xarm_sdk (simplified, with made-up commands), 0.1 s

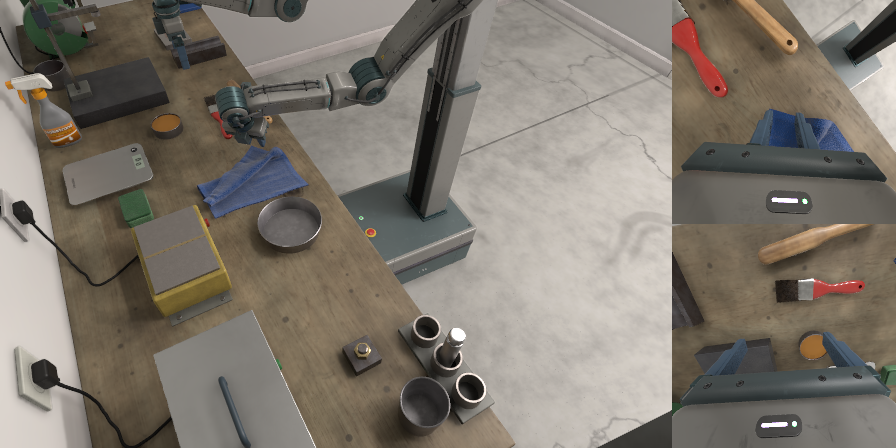R 724 -241 184, 0 0 -100, 0 100 0, 110. L 613 54 44, -26 -33 -91, -78 63 0, 31. Camera 819 1046 910, -26 -56 -79, -91 42 0
right.set_servo_cartesian([724.2, -240.6, 184.0, -179.9, -0.1, -180.0])
right.set_gripper_position(850)
left.set_servo_cartesian([613.2, 53.6, 44.1, 180.0, -24.8, -128.8])
left.set_gripper_position(242)

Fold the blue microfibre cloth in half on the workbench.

right.set_servo_cartesian([723.9, -240.8, 184.2, -179.9, -0.1, -180.0])
left.set_servo_cartesian([612.4, 53.7, 41.2, 180.1, -24.8, -128.9])
